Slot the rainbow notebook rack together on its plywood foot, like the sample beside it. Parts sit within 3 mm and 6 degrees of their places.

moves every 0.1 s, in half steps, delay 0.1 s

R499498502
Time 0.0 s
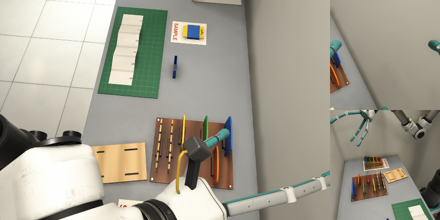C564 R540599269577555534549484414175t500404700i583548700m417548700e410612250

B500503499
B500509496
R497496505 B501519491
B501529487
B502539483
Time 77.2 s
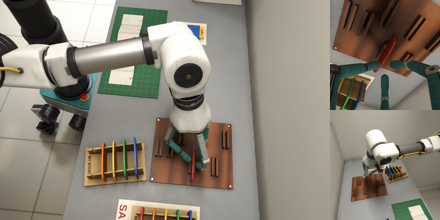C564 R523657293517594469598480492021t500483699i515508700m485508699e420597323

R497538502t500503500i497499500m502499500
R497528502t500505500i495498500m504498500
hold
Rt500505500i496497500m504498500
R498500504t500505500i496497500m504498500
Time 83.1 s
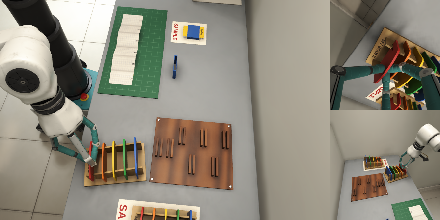C564 R458657293518595473598484509000t500494697i504504698m498504699e354594309

hold
R497506502499500498500
R497512502498500497500
R497518502
R497520502
R499522503
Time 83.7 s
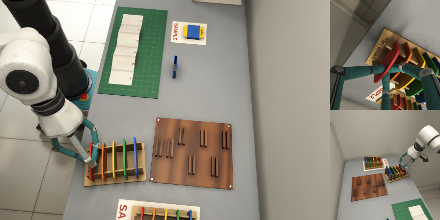C564 R458659292520594472598482510000t500494697i504504698m498504699e353594310

R499522503
R498522504
R498522501t500537481
hold
hold
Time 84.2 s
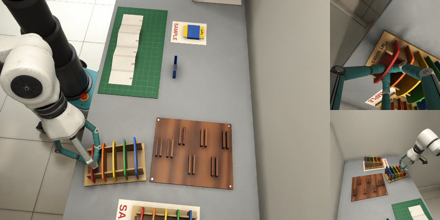C564 R458663293520594472598482510000t500494697i504504698m498504699e353595311

hold
R498504504t500528487i462477477m536477476
R498502504t500510496i486492494m513492494
Rt500499500i500500501m499500500
R499500503t500499500i501500500m499500500
R499498503t500498500i502500500m499500500
R502494503t500498500i502500499m500500499
Rt500498500i502500499m499500499
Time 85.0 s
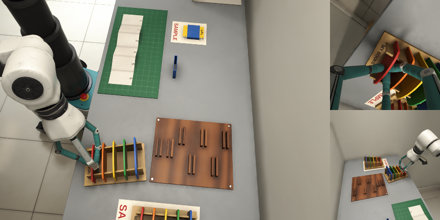C564 R458664293520594472598482510004t500491697i506506699m495506700e353595311

Rt500498500
Rt500499500
hold
Rt500499501i503501501m495502501
Ri504501501m494501501
Rt500498502
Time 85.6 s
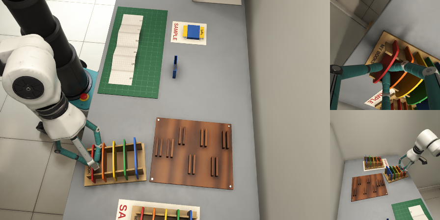C564 R458663293519594472598483510010t500488698i509506699m492507699e353596311

hold
R499496503m499500500
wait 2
R499476503t500494500i505503500m495502500
R498456504t500489500i510506500m491505500
R495432510t500486500i513507500m488507500
R489422516
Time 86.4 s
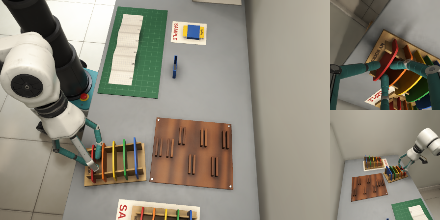C564 R458661293520594472598482510025t500481700i516509699m484509700e353595311

R485414524
R481408526
R481406529
R480410527500500500500
R485434521
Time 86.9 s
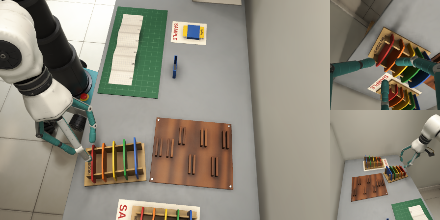C564 R456644296520594472598482510045t500471700i525514699m475514700e352591307

hold
hold
hold
hold
hold
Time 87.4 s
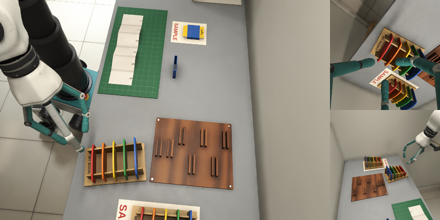C564 R454636299520594472598482510045t500471700i525514699m475514700e352589305

hold
hold
hold
hold
hold
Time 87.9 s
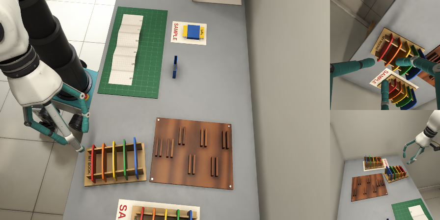C564 R454636299520594472598482510045t500471700i525514699m475514700e352589305

hold
hold
hold
hold
hold
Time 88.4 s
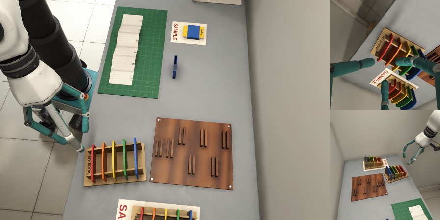C564 R454636299520594472598482510045t500471700i525514699m475514700e352589305

done
